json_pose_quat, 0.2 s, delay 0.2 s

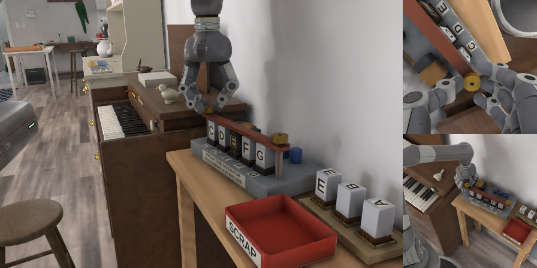R 565 176 933, 0 0 -100, -93 36 0, 25, tips 0 -22 174, 30 18 176, 0 27 178, -30 18 176. Camera 436 -642 1130, 12 94 -32, 99 -14 -4
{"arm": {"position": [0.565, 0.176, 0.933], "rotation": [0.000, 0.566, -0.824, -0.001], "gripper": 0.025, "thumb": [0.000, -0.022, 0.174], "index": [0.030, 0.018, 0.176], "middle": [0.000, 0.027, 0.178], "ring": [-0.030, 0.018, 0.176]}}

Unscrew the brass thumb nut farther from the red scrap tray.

{"arm": {"position": [0.565, 0.177, 0.934], "rotation": [0.001, 0.675, -0.738, -0.001], "gripper": 0.010, "thumb": [0.000, -0.009, 0.170], "index": [0.030, 0.015, 0.176], "middle": [0.000, 0.013, 0.175], "ring": [-0.030, 0.013, 0.176]}}
